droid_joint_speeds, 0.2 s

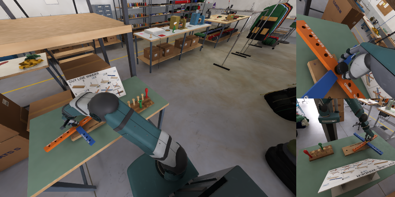R joints -42 46 80 17 0, 566 470 106, 0 0 -100, 75 66 0, 9, tips -1 29 124, 30 61 125, 7 45 69. Torso joints 651. Base. Head -25 47. Camera 12 139 753, 62 -29 -73, -43 -90 0

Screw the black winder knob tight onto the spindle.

[0.00, 0.00, 0.00, 0.00, 0.00, 1.00, 0.013, -0.003, -0.005, -0.006, 0.005, -0.004, 0.000, 0.000, 0.000, 0.000, 0.000, 0.000, 0.00, 0.00, 0.00]
